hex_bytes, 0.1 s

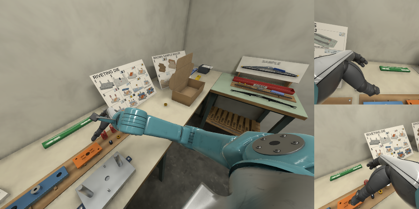R -239 333 284, -76 64 -10, -14 0 99, 96, tips 15 -12 123, 21 106 124, 4 106 125. L -516 333 66, 29 64 71, 93 -1 -37, 80, tips 15 1 124, 21 -94 125, 4 -94 125. Base. Head -38 38. Camera 498, 0 62 79, 100 0 0

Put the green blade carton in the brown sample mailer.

8008008008027F68030008008008008008008008008008008008008008008008002A98008008008008008008008008008078DD789800800
